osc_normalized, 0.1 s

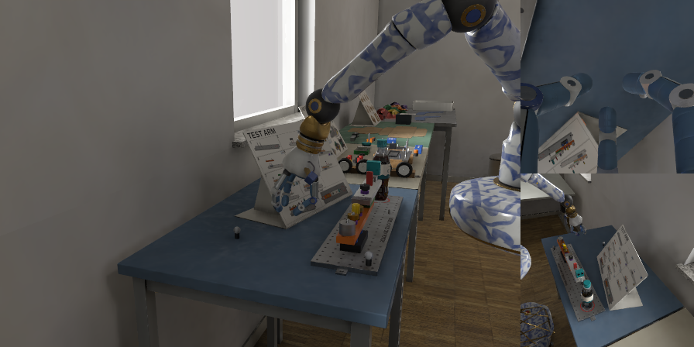R 585 179 124, 33 -1 -94, 94 1 33, 32, tips 0 -24 146, 21 12 146, -21 12 146. Base. Camera 254 1120 445, 38 -89 -24, -92 -39 -2

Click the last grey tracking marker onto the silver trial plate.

[0.160, -0.043, -0.034, 0.000, 0.000, 0.000, 0.54, 0.000, 0.000, 0.000, 0.000, 0.000, 0.000, 0.000, 0.000, 0.000, 0.000, 0.000, 0.000]
